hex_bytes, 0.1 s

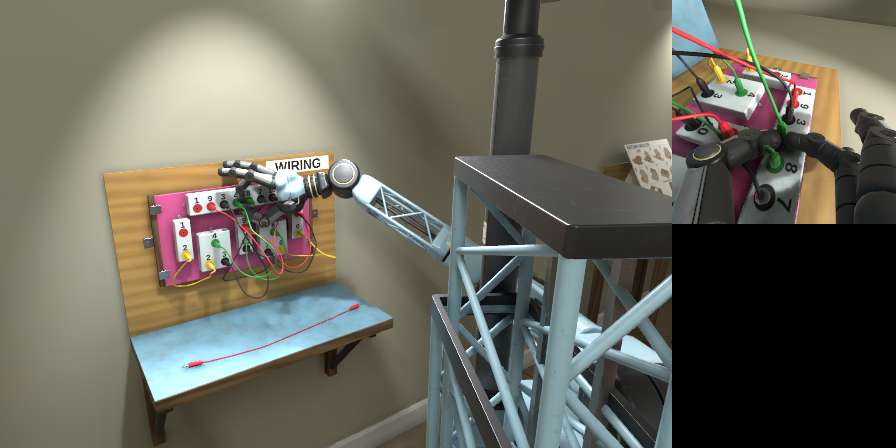R -251 280 1130, -98 20 0, -20 -97 -13, 4, tips 0 -16 160, 30 95 176, 0 11 160, -30 94 176. Base. Camera 1342, 0 29 96, 100 1 0

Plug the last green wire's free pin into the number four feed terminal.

800800800800800800FFF8007B382D8008607CD80086D8408008537D3800800800
